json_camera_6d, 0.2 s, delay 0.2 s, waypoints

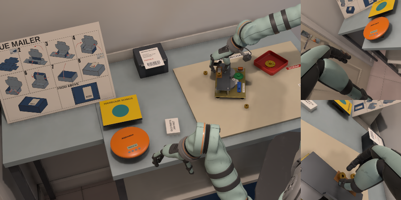R 259 -111 1680, 8 70 71, -98 -7 17, 12, tips 13 22 104, 13 56 105, 6 37 62. L 67 187 1251, 8 70 71, 91 23 -33, 81, tips 13 10 103, 18 -89 104, 3 -89 105. Base. Camera 1222, -8 -70 -71
{"right": {"position": [0.259, -0.111, 1.680], "rotation": [-0.167, 0.714, -0.679, -0.983, -0.068, 0.170], "gripper": 0.012, "thumb": [0.013, 0.022, 0.104], "index": [0.013, 0.056, 0.105], "middle": [0.006, 0.037, 0.062]}, "left": {"position": [0.067, 0.187, 1.251], "rotation": [0.396, -0.679, 0.619, 0.915, 0.231, -0.331], "gripper": 0.081, "thumb": [0.013, 0.010, 0.103], "index": [0.018, -0.089, 0.104], "middle": [0.003, -0.089, 0.105]}, "base": [0.000, 0.000, 0.000]}

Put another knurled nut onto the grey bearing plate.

{"right": {"position": [0.246, -0.128, 1.684], "rotation": [-0.395, 0.680, -0.618, -0.915, -0.233, 0.328], "gripper": 0.013, "thumb": [0.013, 0.022, 0.104], "index": [0.013, 0.056, 0.105], "middle": [0.006, 0.037, 0.062]}, "left": {"position": [0.067, 0.187, 1.251], "rotation": [0.395, -0.679, 0.618, 0.915, 0.231, -0.331], "gripper": 0.081, "thumb": [0.013, 0.010, 0.103], "index": [0.018, -0.089, 0.104], "middle": [0.003, -0.089, 0.105]}, "base": [0.000, 0.000, 0.000]}
